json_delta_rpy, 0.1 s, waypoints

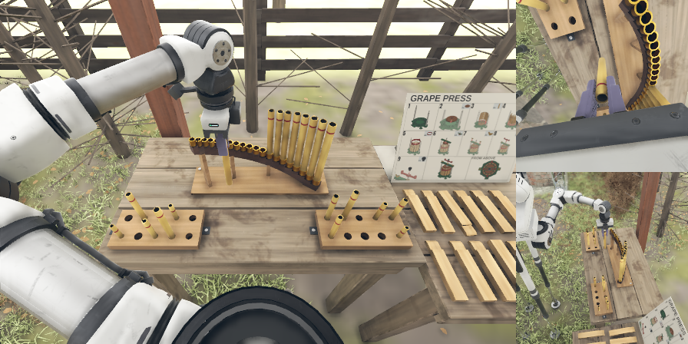R 663 79 246, 0 0 -100, 100 -3 0, 16. Base. Head 0 49. Camera 248 0 630, 66 0 -75, 0 -100 0

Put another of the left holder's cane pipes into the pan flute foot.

{"arm": {"position": {"x": 24.6, "y": -21.6, "z": 10.2}, "rotation": {"roll": 0.3, "pitch": -0.2, "yaw": 0.0}, "grip": 0.00}, "base": {"forward": -0.2, "left": 0.4, "turn_left": 0.0}, "head": {"pan": -0.9, "tilt": 0.0}}
